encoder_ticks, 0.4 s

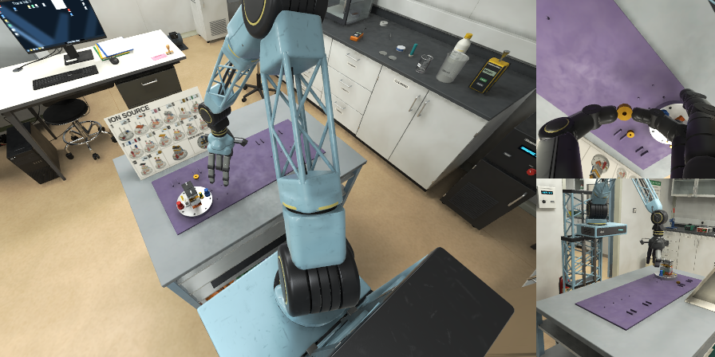R joints 27 40 23 113 -28 33 -117, 657 -97 127, 0 -1 -100, -66 75 0, 19, tips 0 -24 158, 30 97 176, 0 19 160, -30 95 176. Torso joints 630. Base. Camera 0 159 914, 49 -36 -80, -59 -81 0
2361,2498,2311,3332,1730,2423,722,19,0,-24,158,30,97,176,0,19,160,-30,95,176,630,0,0,2048

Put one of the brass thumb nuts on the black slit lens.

2292,2470,2357,3387,1694,2419,706,4,0,-21,157,30,100,173,0,13,157,-30,100,174,630,0,0,2048
